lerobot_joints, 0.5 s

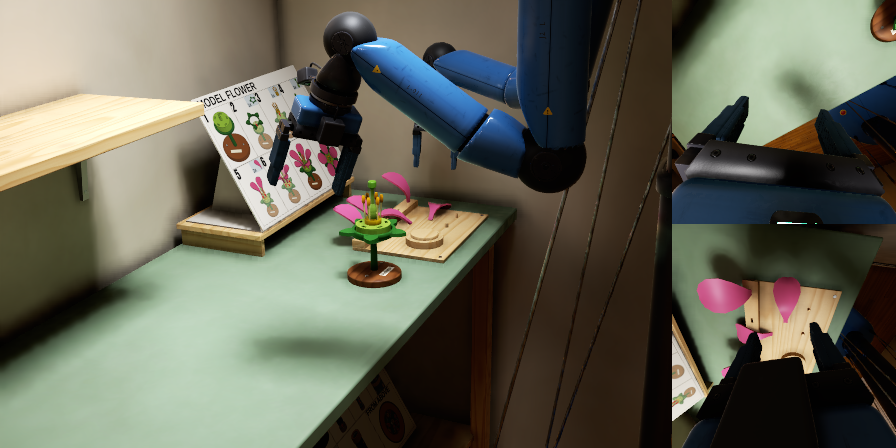R joints 26 7 91 1 -95 48, 455 -388 126, 6 0 -100, -95 -29 -5, 70. L joints 9 -9 135 0 -106 125, 412 266 278, 34 5 -94, -68 -68 -28, 94. Torso joints 839. Base. Camera -217 1380 665, 44 -83 -34, -89 -45 -4
{"right_j1.pos": 25.5, "right_j2.pos": 7.2, "right_j3.pos": 91.1, "right_j4.pos": 1.5, "right_j5.pos": -95.4, "right_j6.pos": 47.7, "right_grip.pos": 75, "left_j1.pos": 8.8, "left_j2.pos": -8.8, "left_j3.pos": 134.9, "left_j4.pos": 0.3, "left_j5.pos": -106.1, "left_j6.pos": 124.5, "left_grip.pos": 100, "t1.pos": 838.9, "forward.pos": 0.0, "left.pos": 0.0, "turn_left.pos": 0.0}

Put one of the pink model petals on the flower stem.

{"right_j1.pos": 30.5, "right_j2.pos": 14.4, "right_j3.pos": 71.5, "right_j4.pos": 1.1, "right_j5.pos": -86.4, "right_j6.pos": 55.1, "right_grip.pos": 75, "left_j1.pos": 8.9, "left_j2.pos": -8.8, "left_j3.pos": 134.9, "left_j4.pos": 0.3, "left_j5.pos": -106.1, "left_j6.pos": 124.5, "left_grip.pos": 100, "t1.pos": 838.9, "forward.pos": 0.0, "left.pos": 0.0, "turn_left.pos": 0.0}
